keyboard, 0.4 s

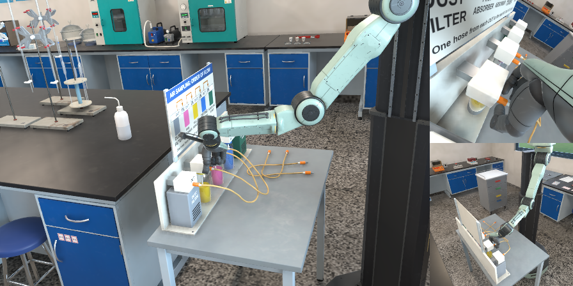R -84 733 1448, -18 98 3, 35 4 94, 14, tips 22 33 128, 23 79 131, 8 52 88, -13 49 77. Base. Camera 895, -3 39 92, 100 9 0

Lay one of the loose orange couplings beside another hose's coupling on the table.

> d5 r15 s1 ring 0 -1 1
